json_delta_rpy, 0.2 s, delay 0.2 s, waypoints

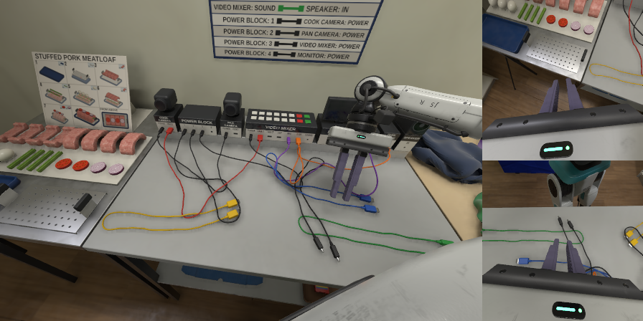R 320 -376 91, -44 39 -81, 66 75 0, 20. L 452 360 166, 50 0 -87, 0 -100 0, 20. Base. Head -22 45. Camera 146 -30 504, 66 -26 -71, -37 -93 0

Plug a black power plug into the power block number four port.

{"right": {"position": {"x": -26.8, "y": -4.2, "z": -2.1}, "rotation": {"roll": 0.5, "pitch": 0.9, "yaw": 18.5}}, "left": {"position": {"x": 0.1, "y": -0.1, "z": 0.0}}, "head": {"pan": 0.1, "tilt": 0.0}}
